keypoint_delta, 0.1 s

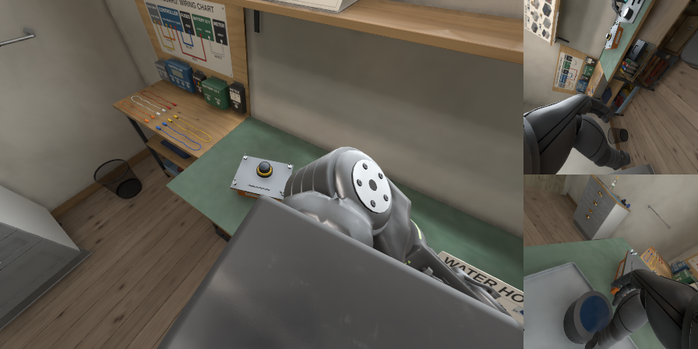R 156 624 310, -1 100 0, -94 -1 35, 68, tips 13 -11 103, 18 89 104, 4 51 95, -8 34 56, -18 33 50. L -586 442 -198, -38 91 18, -42 0 -91, 56, tips 13 -5 105, 20 -74 106, 5 -74 106, -8 -34 55, -18 -33 50. Base. Head -60 53. Camera 1533, 0 80 60, 100 0 0

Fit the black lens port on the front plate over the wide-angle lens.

R500500500512500496488500504t500500500i503500500m501536510r499500500l500500500 L500500500498500496502500505t500500500i500500500m500500500r500500500l500500500 B500500500
